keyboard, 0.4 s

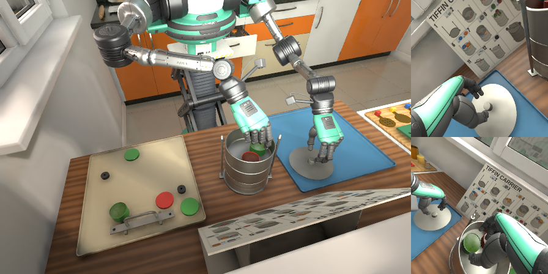R 133 456 447, 17 98 8, 49 -2 -87, 36, tips 15 12 124, 15 81 125, 6 44 73, -10 41 64, -22 40 58. L 338 564 475, 0 100 -1, -18 1 98, 35, tips 15 -22 124, 23 -72 125, 7 -72 126, -10 -40 66, -21 -39 59. Base. Camera 624, -3 70 71, 100 5 0

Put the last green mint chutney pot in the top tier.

R> a62 r47 s20 k2 e14 j4 x1 ring 0 -1 1 little 1 -1 1
